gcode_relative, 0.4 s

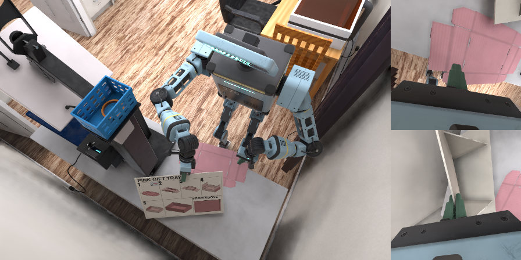R 646 -45 1041, 51 9 -86, -73 -48 -49, 3. L 362 143 824, 23 -27 -94, 15 -94 30, 0. Base. Camera 882 226 2178, -38 -27 -88, -49 87 -6

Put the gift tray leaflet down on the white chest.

T1 G91 G1 X44.8 Y14.2 Z-5.0 A-0.3 B-0.3 C-15.8 S0.4
